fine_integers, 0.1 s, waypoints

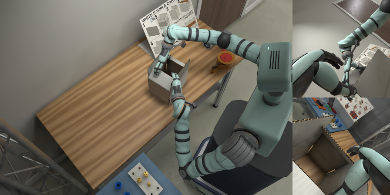R 585 -81 207, 0 0 -100, 3 100 0, 81, tips 12 -31 89, 18 110 90, 3 111 91. L 460 21 284, 50 -56 -66, -44 49 -75, 56, tips 13 -5 105, 18 -73 105, 3 -73 105. Base. Camera 148 694 1419, 29 -40 -87, -84 -54 -4
58542,-8140,20720,-401,-31382,-42,8060,1230,-3134,8874,1811,11032,8967,325,11052,9068,46012,2083,28410,-9362,24438,-11087,5592,1310,-476,10452,1787,-7336,10508,349,-7318,10475,0,0,0

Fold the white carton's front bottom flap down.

58516,-8269,17967,-461,-31370,-269,8060,1184,-3106,8920,1802,10974,8910,330,11051,9064,44302,558,27316,-10662,23120,-11113,5590,1311,-485,10454,1786,-7353,10508,348,-7334,10478,9,-8,3
